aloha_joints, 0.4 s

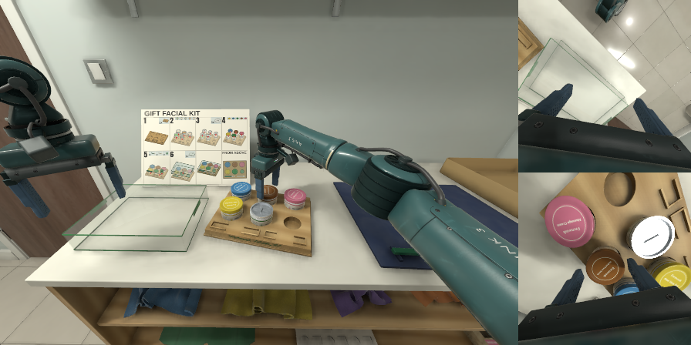R joints 93 -2 -81 38 -95 97 165, 601 -22 67, 1 0 -100, -82 57 -1, 79. L joints 144 65 -126 105 -67 99 -115, 399 350 174, 0 0 -100, -50 87 0, 110. Torso joints 243. Base. Camera 120 1 397, 87 1 -49, 1 -100 0
[2.509, 1.131, -2.197, 1.826, -1.161, 1.725, -2.014, 1.00, 1.623, -0.033, -1.421, 0.669, -1.661, 1.697, 2.872, 0.71, 0.243, 0.000, 0.000, 0.000]

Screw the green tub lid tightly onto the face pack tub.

[2.508, 1.131, -2.197, 1.827, -1.162, 1.724, -2.013, 1.00, 1.637, 0.255, -1.393, 1.029, -1.618, 1.770, 2.776, 0.74, 0.244, 0.000, 0.000, 0.000]
